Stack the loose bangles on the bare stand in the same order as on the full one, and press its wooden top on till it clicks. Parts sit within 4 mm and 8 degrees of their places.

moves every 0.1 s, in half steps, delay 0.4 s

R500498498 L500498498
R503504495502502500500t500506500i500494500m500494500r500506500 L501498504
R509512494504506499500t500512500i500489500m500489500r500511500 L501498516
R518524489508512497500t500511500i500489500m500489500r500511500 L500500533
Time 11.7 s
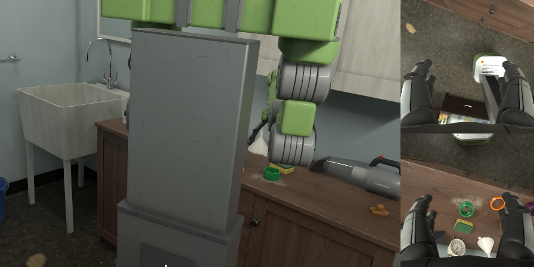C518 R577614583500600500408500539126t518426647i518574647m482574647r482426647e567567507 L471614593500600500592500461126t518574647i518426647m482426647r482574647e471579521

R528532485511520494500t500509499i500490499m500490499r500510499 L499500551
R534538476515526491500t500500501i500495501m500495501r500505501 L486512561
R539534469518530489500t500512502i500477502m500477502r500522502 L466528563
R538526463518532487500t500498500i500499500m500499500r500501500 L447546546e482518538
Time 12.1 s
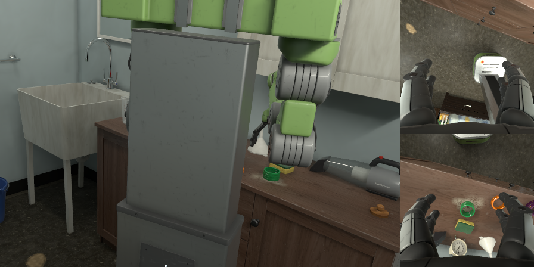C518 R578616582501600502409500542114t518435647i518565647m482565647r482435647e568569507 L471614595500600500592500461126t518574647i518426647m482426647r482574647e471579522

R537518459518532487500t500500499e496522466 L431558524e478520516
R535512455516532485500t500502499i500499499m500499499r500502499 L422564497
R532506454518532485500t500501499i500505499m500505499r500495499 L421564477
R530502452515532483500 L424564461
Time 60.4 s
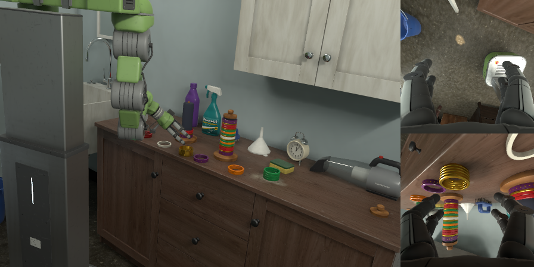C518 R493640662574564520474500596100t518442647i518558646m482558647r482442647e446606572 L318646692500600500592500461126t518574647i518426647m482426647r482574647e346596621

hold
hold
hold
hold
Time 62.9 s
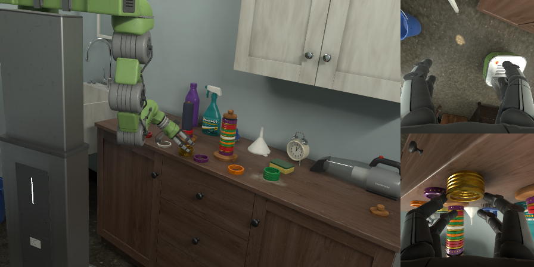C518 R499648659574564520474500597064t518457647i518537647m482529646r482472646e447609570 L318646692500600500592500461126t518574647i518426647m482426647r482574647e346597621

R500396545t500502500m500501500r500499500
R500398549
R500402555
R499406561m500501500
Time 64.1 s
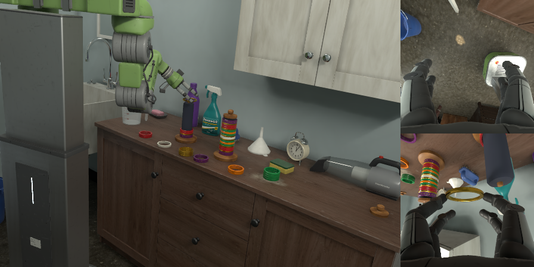C518 R498596692575564519475501597065t518456647i518536647m482533646r482467646e448589607 L318646692500600500592500461126t518574647i518426647m482426647r482574647e346597621

R500516510
Rm500499500
Ri500496499r500500499
Rm500501500r500499500
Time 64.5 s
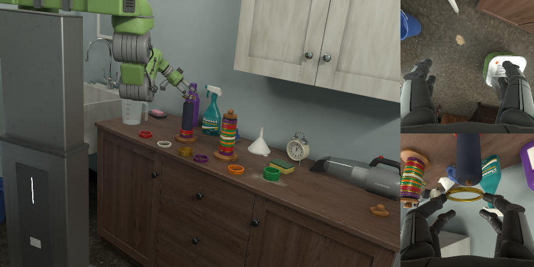C518 R497599708575564518475501597064t518456647i518536647m482532646r482468646e448580622 L318646692500600500592500461126t518574647i518426647m482426647r482574647e346597621

hold
Rt500502500
hold
Ri500497500m500501500
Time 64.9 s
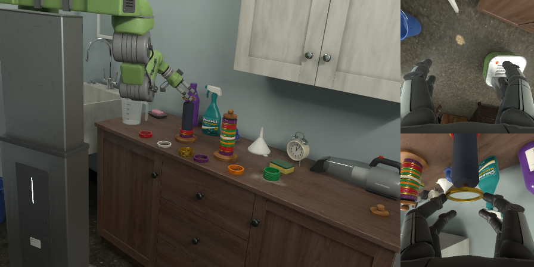C518 R497600709575564519475500597064t518456647i518536647m482531646r482469646e448580622 L318646692500600500592500461126t518574647i518426647m482426647r482574647e346597621

Rr500499500
hold
Ri500496500
Rt500504500i500495500m500499500r500501500
Rm500498500r500502500
Ri500494499
Ri500495499
R502500498t500503500m500501500r500499500
R502510498t500502500
R502522498i500496500
R502534498
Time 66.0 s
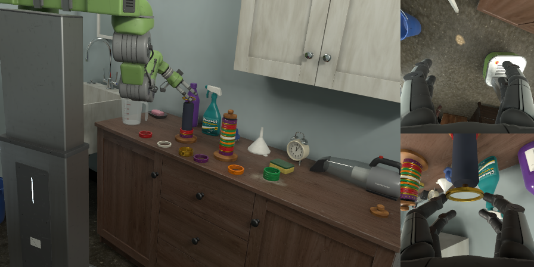C518 R497600709574564519474500597064t518456647i518536647m482531646r482469646e448580622 L318646692500600500592500461126t518574647i518426647m482426647r482574647e346597621

R502544498
R502558498
R501574496
R501592496
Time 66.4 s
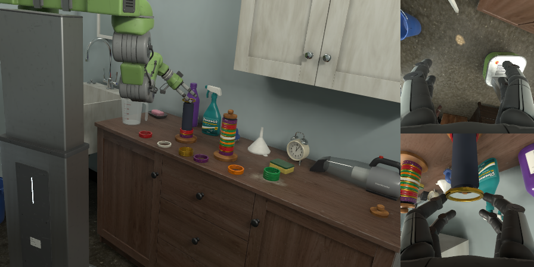C518 R497603709574564519475500597065t518456647i518536647m482532646r482468646e448581621 L318646692500600500592500461126t518574647i518426647m482426647r482574647e346597621

R501604496
R502598498m500501500
R500580498
R500556498
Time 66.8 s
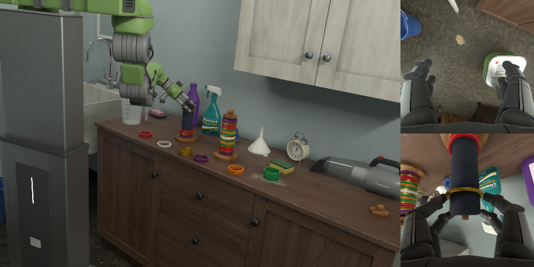C518 R497617709575564519475501597065t518456647i518536647m482532646r482468646e448585620 L318646692500600500592500461126t518574647i518426647m482426647r482574647e346597621

R499536496
R499516496i500496499m500499500
Rr500501500
Rt500503499i500495499
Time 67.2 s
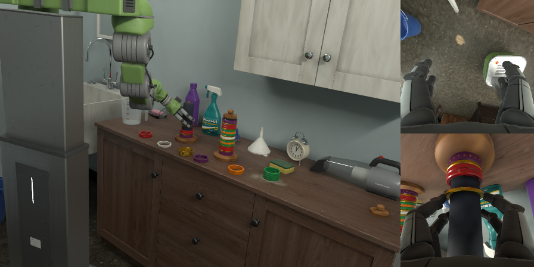C518 R497636709575564519475501597065t518456647i518536647m482533646r482468646e448589620 L318646692500600500592500461126t518574647i518426647m482426647r482574647e346597621

R502498498
Rt500502500i500497500
Rt500501501i500499500
R502500498t500500501i500501500m500501500r500499500
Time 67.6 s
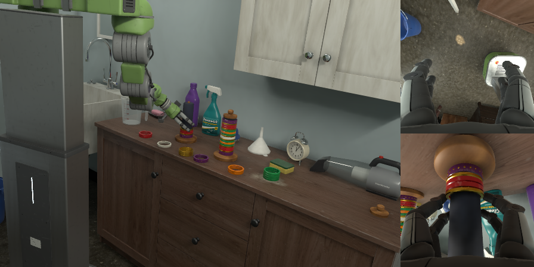C518 R497640709574564519474500597064t518456647i518536647m482532646r482468646e448589620 L318646692500600500592500461126t518574647i518426647m482426647r482574647e346597621

Rt500499500i500501500m500502500r500498500
R499498496t500498500i500502500m500503500r500497500
R489494494t500497500i500503500m500504500r500496500
R476490490t500494500i500508500m500508500r500492500
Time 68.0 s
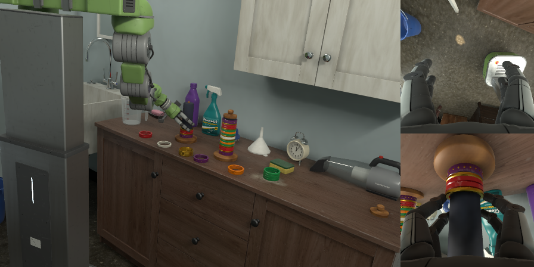C518 R497640709574564519474500597065t518455647i518537647m482532646r482469646e448589620 L318646692500600500592500461126t518574647i518426647m482426647r482574647e346597621

R452486480t500489500i500514500m500517500r500482500
R430482470500502500500t500485499i500517500m500521500r500478500
R421470455t500490500i500514500m500517500
R427456442t500496500
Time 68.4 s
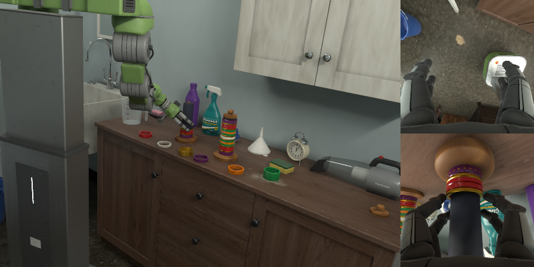C518 R495639709574564520474500597070t518453647i518539647m482535646r482466646e448589619 L318646692500600500592500461126t518574647i518426647m482426647r482574647e346597621

R453444427500502500500t500502500r500496500
R484434420500504500500t500504500
R518432420
R543432423500504500500
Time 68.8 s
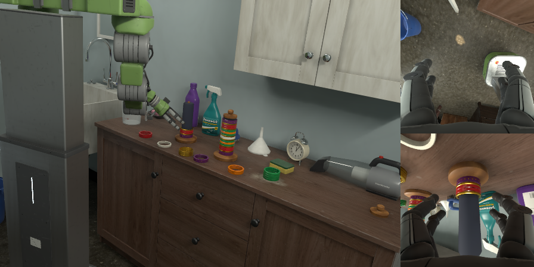C518 R479633700574564520474500597103t518438647i518557647m482557647r482444647e441595611 L318646692500600500592500461126t518574647i518426647m482426647r482574647e346597621

R560434428
R569436433498504500500
R574440438498504500500
R579440439500506498500
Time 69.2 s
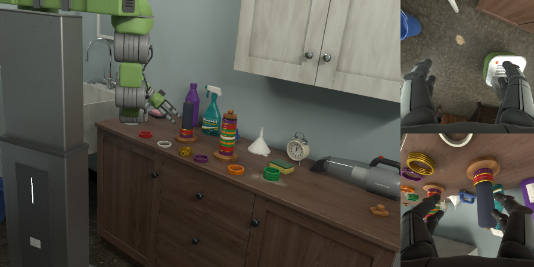C518 R479621686574564519475499597100t518442647i518558647m482558647r482442647e441598601 L318646692500600500592500461126t518574647i518426647m482426647r482574647e346597621

R583444441
R585446442
R590450446500504500500
R592452447
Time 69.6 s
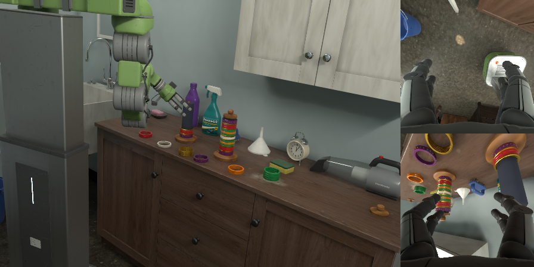C518 R493608673574565518477499597100t518442647i518558647m482558647r482442647e446599592 L318646692500600500592500461126t518574647i518426647m482426647r482574647e346597621

R593458451
R596460457500504498500
R599464460
R601468464
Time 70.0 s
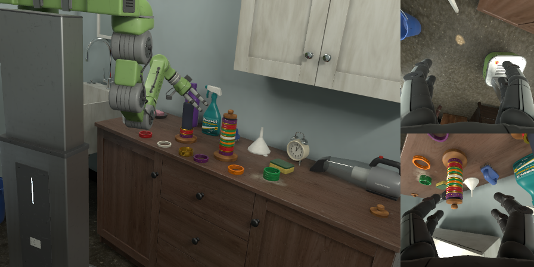C518 R513597660575565516479499598100t518442647i518558647m482558647r482442647e452598587 L318646692500600500592500461126t518574647i518426647m482426647r482574647e346597621

R604476465500504500500
R606484467
R603500464
R598518458500502498500
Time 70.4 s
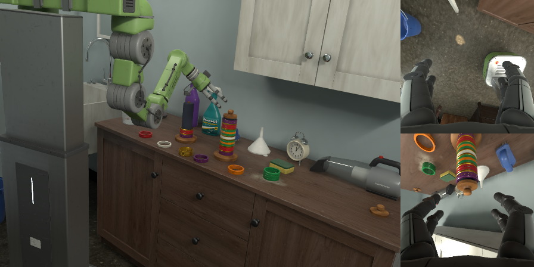C518 R531590653575564515481500598100t518442647i518558647m482558647r482442647e458597588 L318646692500600500592500461126t518574647i518426647m482426647r482574647e346597621

R591536451
R582550447502502500500
R573562444502502500500
R565570444500504500500
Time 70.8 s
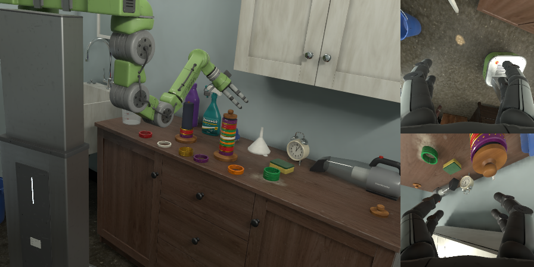C518 R553588646575565513483500598100t518442647i518558647m482558647r482442647e467595589 L318646692500600500592500461126t518574647i518426647m482426647r482574647e346597621

R557578443
R551584444
R545588445502502498500
R541588444
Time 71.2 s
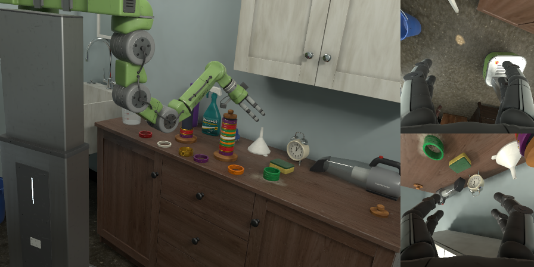C518 R571601633575565512485500599100t518442647i518558647m482558647r482442647e473599583 L318646692500600500592500461126t518574647i518426647m482426647r482574647e346597621

R537590445500502500500
R533590445500502500500
R528586450
R523578455500502500500
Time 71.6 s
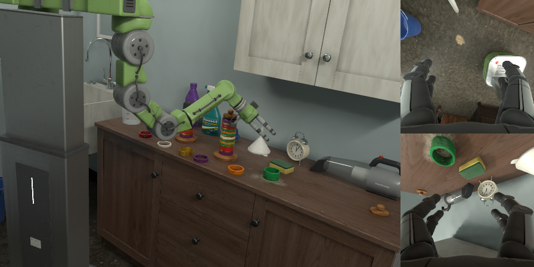C518 R580616623576564511486500599100t518442647i518558647m482558647r482442647e473603578 L318646692500600500592500461126t518574647i518426647m482426647r482574647e346597621

R514556467
R508534478
R502514489
R499504496
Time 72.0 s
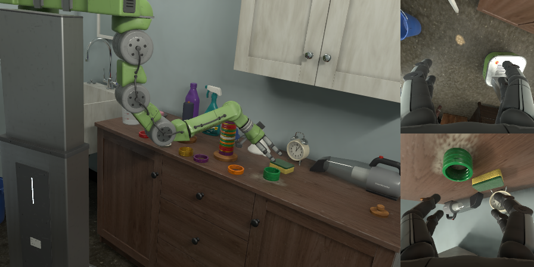C518 R587634612576565510487500599100t518442647i518558647m482558647r482442647e472606573 L318646692500600500592500461126t518574647i518426647m482426647r482574647e346597621

hold
hold
hold
hold
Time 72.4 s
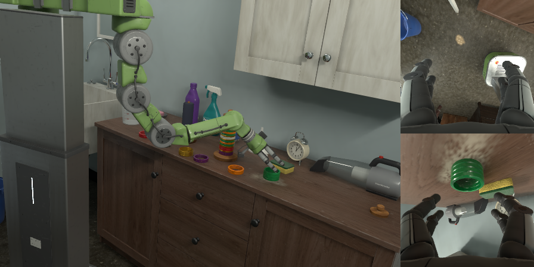C518 R589641609576565510488500599100t518442647i518558647m482558647r482442647e472608572 L318646692500600500592500461126t518574647i518426647m482426647r482574647e346597621

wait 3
R498498500
hold
R498500500
hold
hold
R504508501t500502500i500498500m500497500r500502500
R509518503500500498500t500508500i500493500m500492500r500508500
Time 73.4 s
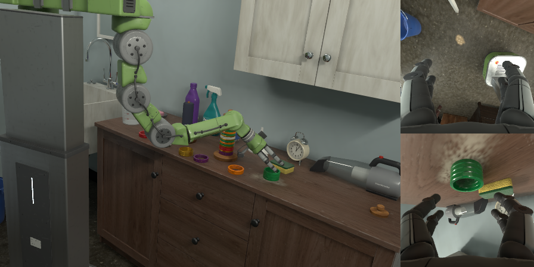C518 R589641609576565510488500599100t518442647i518558647m482558647r482442647e472608572 L318646692500600500592500461126t518574647i518426647m482426647r482574647e346597621

R511526502t500511500i500489500m500488500r500512500
R508530501t500510500i500489500m500488500r500512500
R504524499i500489500m500488500r500512500
R500516500t500504500i500490500m500495500r500505500
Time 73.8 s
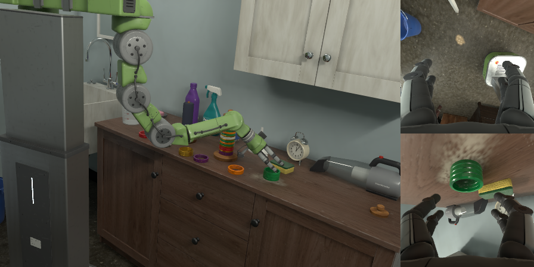C518 R589642609576565510488500599100t518442647i518558647m482557647r482442647e472608572 L318646692500600500592500461126t518574647i518426647m482426647r482574647e346597621

Rt500504500i500496500m500495500r500505500
R500502498t500506500i500496500r500503500
R500498498t500498500i500495500m500494500r500506500
Rt500503499i500487498m500487498r500513498
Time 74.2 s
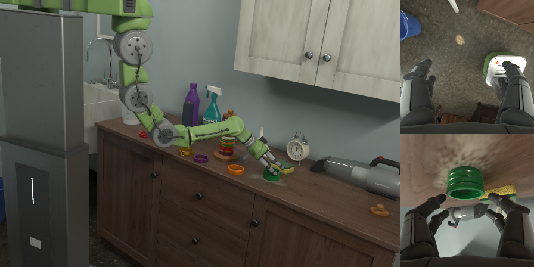C518 R592647610576564509488500599076t518454647i518546647m482544647r482455647e473608572 L318646692500600500592500461126t518574647i518426647m482426647r482574647e346597621

Rt500507499i500483497m500484497r500516497
Rt500510499i500487498m500487498r500513498
Rt500511499i500487498m500491499r500509499
Rt500508499i500490499m500499500r500501500
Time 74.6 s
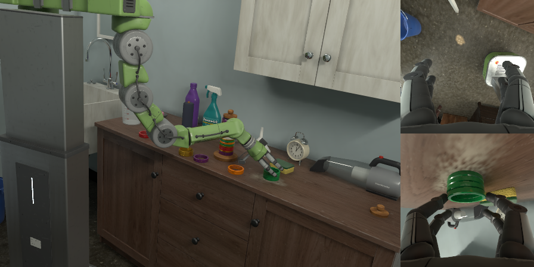C518 R591648610576564509488500599067t518457647i518541647m482539647r482460647e473608572 L318646692500600500592500461126t518574647i518426647m482426647r482574647e346597621

R500496498t500505500i500493500m500504502r500496502
R500486498t500504500i500494500m500507502r500493502
R498468500t500503500r500494501
R493440505i500495499m500504500r500495500
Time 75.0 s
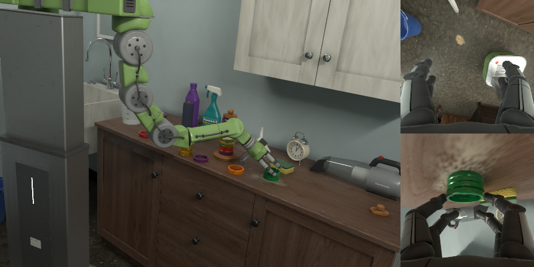C518 R591648610576564509488500599064t518456647i518537646m482523644r482476644e473608572 L318646692500600500592500461126t518574647i518426647m482426647r482574647e346597621

R486418513500498500500t500502500m500503500
R479398522m500503500
R473394529500498500500r500498500
R470392536500498500500i500496500
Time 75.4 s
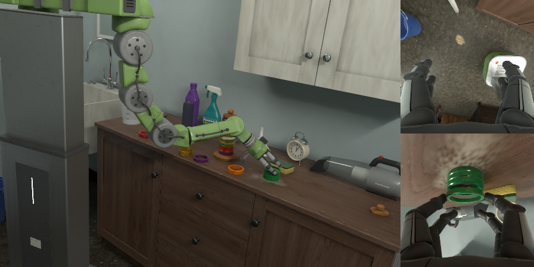C518 R592645610576564510488500599065t518456646i518538647m482528646r482471646e473608572 L318646692500600500592500461126t518574647i518426647m482426647r482574647e346597621

R466396538
R459400546500498500500
R451408553500496502500t500504500i500494499m500499500r500501500
R442418561r500502500
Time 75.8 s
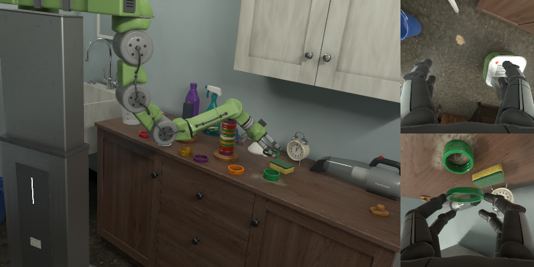C518 R588626614576564511486500599066t518456647i518538647m482531646r482468646e473605574 L318646692500600500592500461126t518574647i518426647m482426647r482574647e346597621

R435430566500498500500m500498500
R430442573500496500500m500499500
R426452576t500503500i500495500m500501500r500500501
R422460577500498500500r500499500
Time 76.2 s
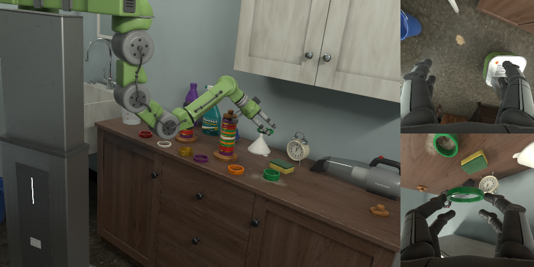C518 R579606624576564512485500599066t518456647i518538647m482531646r482467646e474601579 L318646692500600500592500461126t518574647i518426647m482426647r482574647e346597621

R421468579500496500500i500496500
R421474579t500502500r500499500
R421478579r500499500
R419482579500496500500m500501500
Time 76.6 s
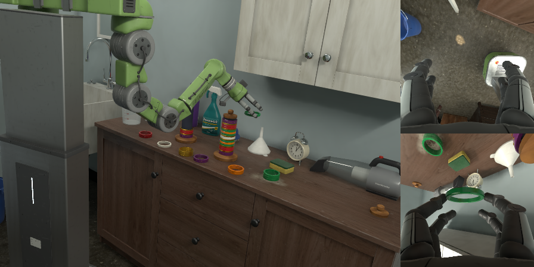C518 R563592641576564513483500598066t518456647i518538647m482531646r482468646e471596588 L318646692500600500592500461126t518574647i518426647m482426647r482574647e346597621

R419484579
R419488579500496502500
R419492579t500503500i500495499m500499500r500501500
R419498579500496500500t500504500i500494499m500498500
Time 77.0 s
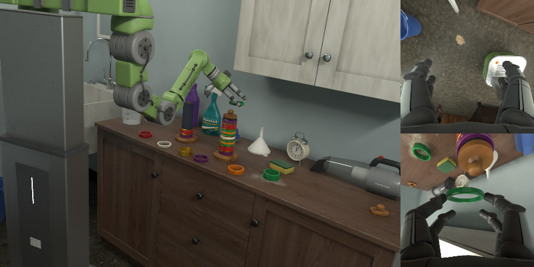C518 R548588656576564514481500598066t518456647i518538647m482531646r482468646e468594595 L318646692500600500592500461126t518574647i518426647m482426647r482574647e346597621

R419502579r500502500
R418508577502496500500r500501500
R418512577502496502500t500503500i500495500m500501500
R420522577r500499500
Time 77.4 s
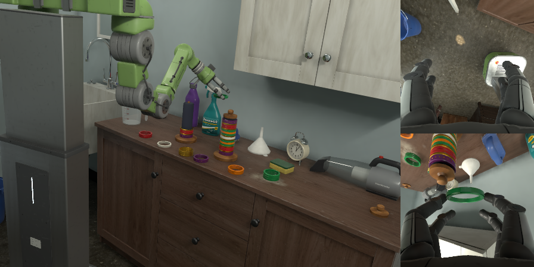C518 R531585673575564516479500598066t518456647i518538647m482532646r482467646e462590604 L318646692500600500592500461126t518574647i518426647m482426647r482574647e346597621

R424532574
R433542567500496500500t500502500i500496499r500498500
R443548555
R462542535m500501500
